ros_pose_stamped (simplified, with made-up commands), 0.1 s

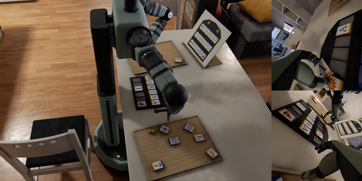R 235 -257 56, 0 0 -100, 30 95 0, 67, tips 13 0 105, 20 79 105, 5 79 105, -8 34 55. L 284 67 56, 8 3 -100, -87 50 -6, 51, tips 14 -7 104, 20 -71 105, 5 -71 105, -8 -36 47. Base. Camera -74 -1090 1170, 9 68 -73, 99 -13 0
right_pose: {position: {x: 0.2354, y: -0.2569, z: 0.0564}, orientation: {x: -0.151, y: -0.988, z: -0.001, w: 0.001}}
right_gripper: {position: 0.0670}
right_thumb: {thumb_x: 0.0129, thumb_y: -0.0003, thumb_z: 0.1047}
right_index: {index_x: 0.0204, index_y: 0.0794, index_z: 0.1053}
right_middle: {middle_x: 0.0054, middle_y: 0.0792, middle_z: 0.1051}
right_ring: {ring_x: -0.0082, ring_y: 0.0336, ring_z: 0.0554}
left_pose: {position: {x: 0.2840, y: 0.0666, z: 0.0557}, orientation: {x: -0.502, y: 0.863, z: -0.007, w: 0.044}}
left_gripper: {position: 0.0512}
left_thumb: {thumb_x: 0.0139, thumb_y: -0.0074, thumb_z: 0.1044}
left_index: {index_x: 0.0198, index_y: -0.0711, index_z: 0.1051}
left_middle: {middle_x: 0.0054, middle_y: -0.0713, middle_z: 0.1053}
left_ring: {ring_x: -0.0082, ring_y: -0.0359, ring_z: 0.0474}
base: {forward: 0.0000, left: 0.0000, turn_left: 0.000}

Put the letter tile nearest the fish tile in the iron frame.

right_pose: {position: {x: 0.2379, y: -0.2686, z: 0.0564}, orientation: {x: -0.198, y: -0.980, z: 0.000, w: 0.002}}
right_gripper: {position: 0.0667}
right_thumb: {thumb_x: 0.0130, thumb_y: -0.0003, thumb_z: 0.1048}
right_index: {index_x: 0.0204, index_y: 0.0796, index_z: 0.1053}
right_middle: {middle_x: 0.0053, middle_y: 0.0794, middle_z: 0.1051}
right_ring: {ring_x: -0.0082, ring_y: 0.0336, ring_z: 0.0555}
left_pose: {position: {x: 0.2835, y: 0.0555, z: 0.0544}, orientation: {x: -0.538, y: 0.842, z: -0.006, w: 0.048}}
left_gripper: {position: 0.0363}
left_thumb: {thumb_x: 0.0148, thumb_y: -0.0225, thumb_z: 0.1027}
left_index: {index_x: 0.0197, index_y: -0.0628, index_z: 0.1053}
left_middle: {middle_x: 0.0052, middle_y: -0.0642, middle_z: 0.1042}
left_ring: {ring_x: -0.0081, ring_y: -0.0355, ring_z: 0.0476}
base: {forward: 0.0000, left: 0.0002, turn_left: 0.000}
